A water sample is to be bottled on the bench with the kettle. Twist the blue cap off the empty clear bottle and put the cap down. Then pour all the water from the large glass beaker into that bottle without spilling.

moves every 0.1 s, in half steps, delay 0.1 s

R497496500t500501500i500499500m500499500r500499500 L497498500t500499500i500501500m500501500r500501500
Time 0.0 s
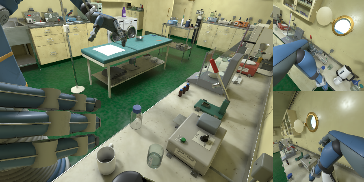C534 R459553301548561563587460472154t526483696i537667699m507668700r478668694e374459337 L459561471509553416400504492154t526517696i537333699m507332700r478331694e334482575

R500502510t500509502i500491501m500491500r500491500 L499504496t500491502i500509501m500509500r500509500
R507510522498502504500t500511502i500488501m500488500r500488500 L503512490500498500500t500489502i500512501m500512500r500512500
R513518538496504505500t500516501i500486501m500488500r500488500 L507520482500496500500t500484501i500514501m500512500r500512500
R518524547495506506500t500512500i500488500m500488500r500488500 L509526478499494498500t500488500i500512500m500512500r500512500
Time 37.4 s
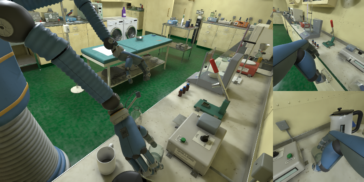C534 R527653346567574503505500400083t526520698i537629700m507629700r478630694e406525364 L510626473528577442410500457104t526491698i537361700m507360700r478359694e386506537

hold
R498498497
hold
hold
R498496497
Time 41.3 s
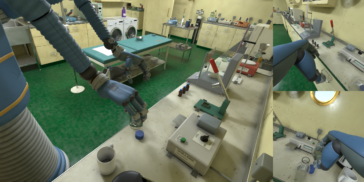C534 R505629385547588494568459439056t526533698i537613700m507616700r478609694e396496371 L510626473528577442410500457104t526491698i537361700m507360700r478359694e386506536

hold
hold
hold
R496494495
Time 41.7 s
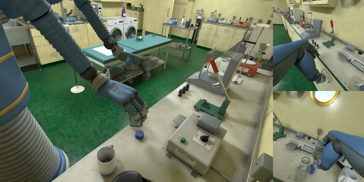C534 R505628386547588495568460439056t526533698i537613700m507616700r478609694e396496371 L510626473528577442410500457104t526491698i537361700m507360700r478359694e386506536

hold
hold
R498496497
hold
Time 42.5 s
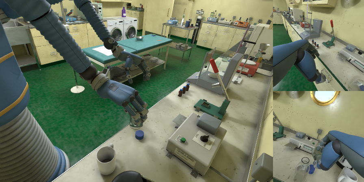C534 R506628385548588492568457440056t526533698i537613700m507616700r478609694e396496373 L510626473528577442410500457104t526491698i537361700m507360700r478359694e386506536

R498498521464500499500e514560535
R500498523458500501500e520574527
R502498519457500500500e519578526
R500498517458500501500e520582523
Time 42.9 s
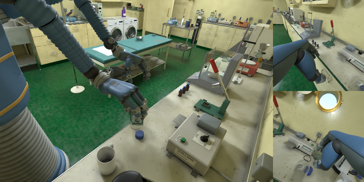C534 R506628388547584472568446451056t526533698i537613700m507616700r478609694e397504378 L510626473528577442410500457104t526491698i537361700m507360700r478359694e386506536

R498496514462500499500e518578514
R497494512467498500500t502527494i500483496m501488497r500498500e519572506
R496494508472498499500e518566497
R498494504480498500500e515554494
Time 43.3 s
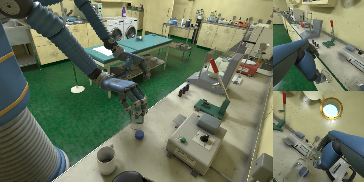C534 R506627390547576455568437464056t527533698i537613700m507616700r478607694e399513380 L510626473528577442410500457104t526491698i537361700m507360700r478359694e386505536

R497496500484500499500e511546492
R499494498490498500500e511538494
R499494498490498500500e511538492
R497494500490498500500
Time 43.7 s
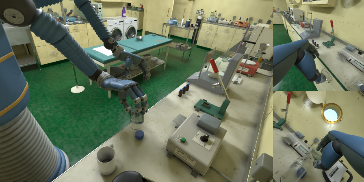C534 R506627390547572449569434469056t527533698i537613700m507616700r478607694e401518379 L510626473528577442410500457104t526491698i537361700m507360700r478359694e386505536

R498496501490500500500e509542496
R497494502490500500500e509542496
R496496501490500500500
R497496500490500500500
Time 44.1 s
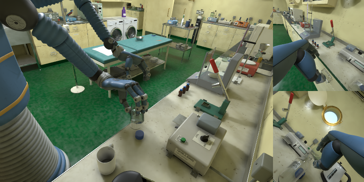C534 R506627390546569444569433473056t527533698i537613700m507616700r478607694e402521378 L510626473528577442410500457104t526491698i537361700m507360700r478359694e386506536

R497494500489500498500e502536509
R498494501489500498500
R497496502490500500500e504540502
R497496502490498500500e506540498
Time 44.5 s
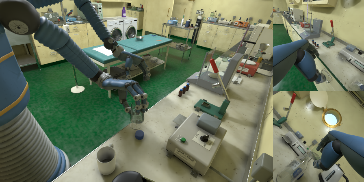C534 R506626390546565440569431478056t527533698i537613700m507616700r478607694e402524379 L510626473528577442410500457104t526491698i537361700m507360700r478359694e386506536

R497494500490498500500
R497494500490500500500
R497494500490500500500
R497496502490500500500
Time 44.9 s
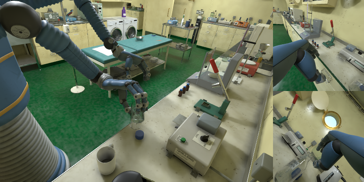C534 R506626390546562437569430482056t527533698i537613700m507616700r478607694e402527379 L510626473528577442410500457104t526491698i537361700m507360700r478359694e386506536

R496494501489500498500
R497494500489500498500
R497494500489500498500
R497494502490500500500
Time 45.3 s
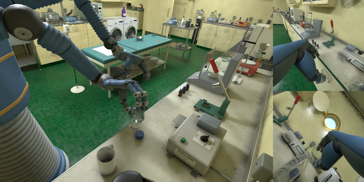C534 R506625391546557433569428486056t527533698i537613700m507616700r478607694e401529382 L510626473528577442410500457104t526491698i537361700m507360700r478359694e386506536

R497496502488500501500e497534512
R497496502490500500500
R497496500490500500500e502542503
R496496501490498500500e504542499
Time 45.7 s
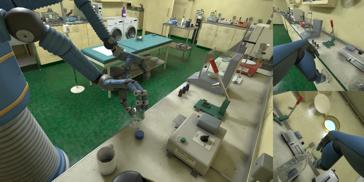C534 R506625391546553429569428491056t527533698i537613700m507616700r478607694e401532384 L510626473528577442410500457104t526491698i537361700m507360700r478359694e386506536

R497494500490498500500e505540494
R497494500490498500500
R497494500488500501500
R497496502487500500500
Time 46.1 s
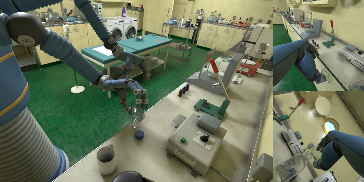C534 R506624392546549426569428496056t527533698i537613700m507616700r478607694e402535383 L510626473528577442410500457104t526491698i537361700m507360700r478359694e386505536

R495496504487500500500
R496496505487500500500
R498494504486500501500
R498496504484500499500
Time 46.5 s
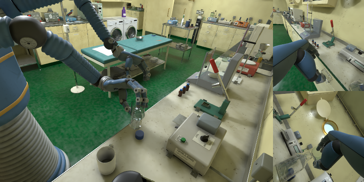C534 R506624393546543422569428501056t527533698i537613700m507616700r478607694e400538386 L510626473528577442410500457104t526491698i537361700m507360700r478359694e386506536

R497496502483500500500
R497496502482498499500e492546516
R496496505481498502500e496550511
R496496505480498500500
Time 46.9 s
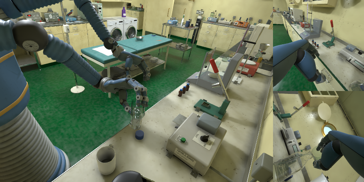C534 R506623393546535418570429509056t527533698i537613700m507616700r478607694e399542388 L510626473528577442410500457104t526491698i537361700m507360700r478359694e386505536

R496496505480500500500e495560506
R496496505480500500500
R496496505480500500500
R497494502484500499500
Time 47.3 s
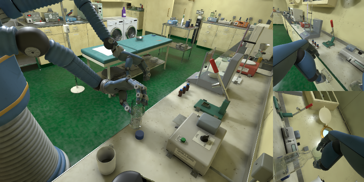C534 R506623394545525414570430517056t527533698i537613700m507616700r478607694e399548390 L510626473528577442410500457104t526491698i537361700m507360700r478359694e386506536

R497496502490498500500e497542502
hold
hold
hold
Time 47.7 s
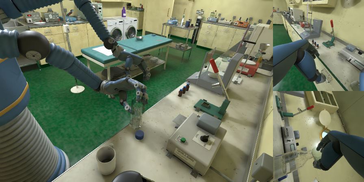C534 R506622395546521414570431520056t527533698i537613700m507616700r478607694e399550390 L510626473528577442410500457104t526491698i537361700m507360700r478359694e386506536

hold
hold
hold
hold
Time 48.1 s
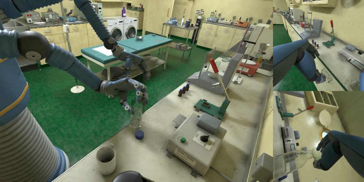C534 R506622395546521414570431521056t527533698i537613700m507616700r478607694e399550389 L510626473528577442410500457104t526491698i537361700m507360700r478359694e386506536

hold
hold
hold
hold
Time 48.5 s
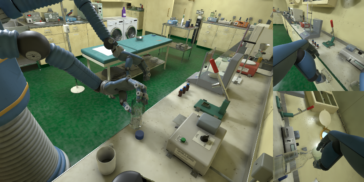C534 R506622395546521414570431520056t527533698i537613700m507616700r478607694e399550389 L510626473528577442410500457104t526491698i537361700m507360700r478359694e386506536

hold
hold
hold
hold
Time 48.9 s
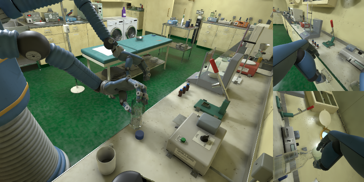C534 R506622395546521414570431520056t527533698i537613700m507616700r478607694e399550389 L510626473528577442410500457104t526491698i537361700m507360700r478359694e386506536

hold
hold
hold
R495494494507500500500
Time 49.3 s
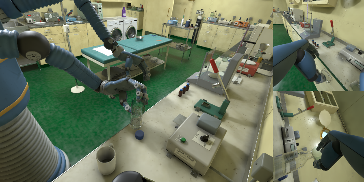C534 R507622395546521414570431520056t527533698i537613700m507616700r478607694e399550389 L510626473528577442410500457104t526491698i537361700m507360700r478359694e386506536

R496494488514500499500
R497490482524500499500
R498488477534500499500
R498486477542502499500
